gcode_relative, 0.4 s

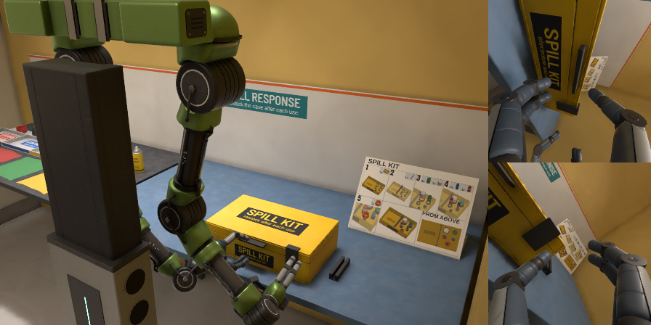R 312 -323 938, 97 1 25, -22 -44 87, 55, tips 0 -37 146, 12 36 147, -12 35 147. L 340 -133 924, 91 -34 -24, 26 0 97, 56, tips 0 37 145, 12 -36 146, -12 -35 147. Base. Camera -684 -814 1736, 77 51 -38, 55 -84 -1

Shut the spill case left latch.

T1 G91 G1 X0.0 Y0.0 Z0.0 A0.0 B0.0 C0.0 S55.4
T2 G91 G1 X-1.9 Y28.6 Z-5.4 A-0.1 B2.3 C0.0 S55.8
